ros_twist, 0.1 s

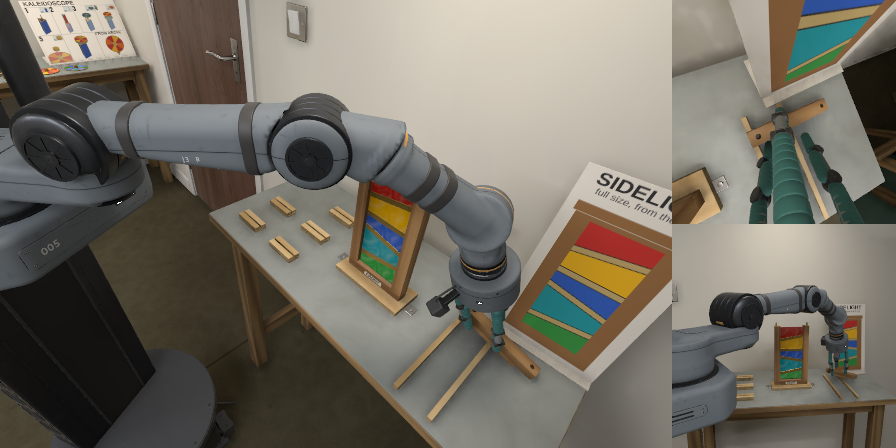R 802 241 54, 34 20 -92, 94 -12 33, 55. Base. Camera 627 -220 591, -23 74 -63, 94 34 7

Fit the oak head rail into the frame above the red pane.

twist: {linear: {x: 0.022, y: 0.012, z: -0.053}, angular: {x: 0.00, y: 0.00, z: 0.00}}
gripper: {position: 0.055}
cmd_vel: {linear: {x: 0.000, y: 0.000}, angular: {z: 0.00}}
